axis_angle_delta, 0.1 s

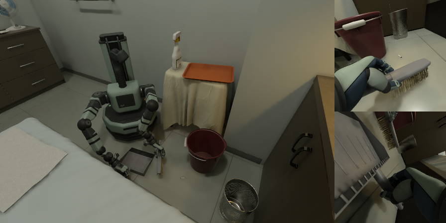R 591 -90 44, 28 7 -96, 51 83 21, 16, tips 12 21 104, 18 49 106, 3 50 105, -9 51 102. L 546 186 107, 55 -15 -82, -32 -95 -4, 30, tips 14 -18 104, 16 -61 105, 3 -60 105, -11 -59 102. Camera 1292 123 1191, -75 15 -64, 23 97 -5

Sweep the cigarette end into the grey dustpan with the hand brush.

right position: 0.0 0.0 0.0; rotation: 0.29 -0.21 -0.93 0.2; gripper: 0.1; thumb: 0.1 3.8 -1.8; index: -0.2 -2.6 -1.5; middle: 0.1 -1.1 -0.6; ring: 0.0 -0.4 -0.1
left position: 1.0 5.0 0.7; rotation: 0.33 -0.06 0.94 9.7; gripper: 1.5; thumb: 0.3 -3.8 -1.8; index: 0.1 2.4 -0.8; middle: 0.1 1.3 -0.4; ring: 0.0 0.5 -0.1
